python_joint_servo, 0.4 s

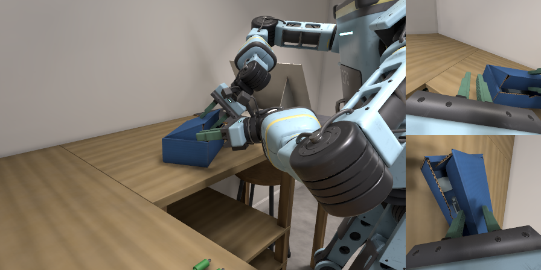R joints 111 14 -116 112 45 -78 25, 493 -37 115, 69 -5 -72, 72 -5 69, 40. L joints 59 51 -84 133 -26 -74 88, 461 164 127, 96 -13 -23, -14 -99 -1, 14. Torso joints 499. Base. Camera 273 882 359, 24 -92 -30, -97 -25 0
right.servo_j([1.933, 0.243, -2.030, 1.950, 0.780, -1.367, 0.438])
right.gripper.move(0.040)
left.servo_j([1.026, 0.887, -1.465, 2.327, -0.445, -1.288, 1.530])
left.gripper.move(0.014)
torso.move(0.499)
base.move(0.000, 0.000, 0.000)

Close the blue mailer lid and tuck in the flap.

right.servo_j([1.928, 0.238, -2.040, 1.954, 0.756, -1.376, 0.451])
right.gripper.move(0.039)
left.servo_j([1.025, 0.884, -1.465, 2.327, -0.447, -1.291, 1.529])
